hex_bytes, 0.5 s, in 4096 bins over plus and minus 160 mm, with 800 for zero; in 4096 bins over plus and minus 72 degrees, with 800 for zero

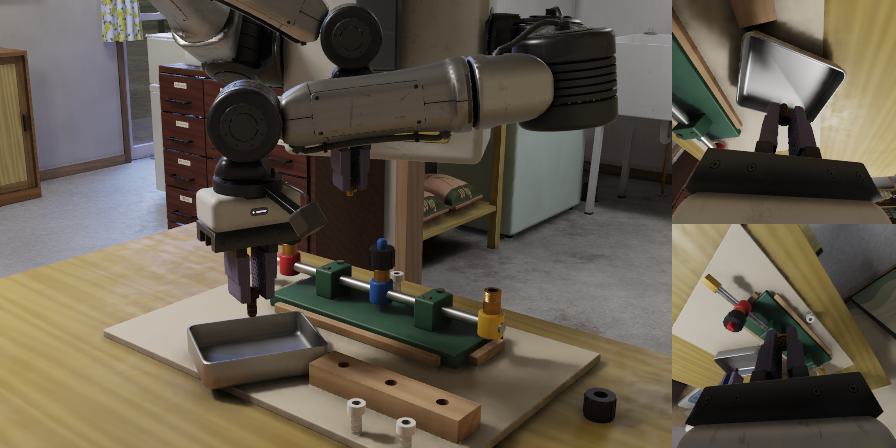R 17 261 1046, 0 100 0, 95 0 32, 10. L -88 326 846, 0 100 0, -88 0 -48, 15. Base. Camera 417, 0 29 96, 100 0 0

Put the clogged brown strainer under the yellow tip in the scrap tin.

800800800800800800E717F57F589E800800800DB2800800800
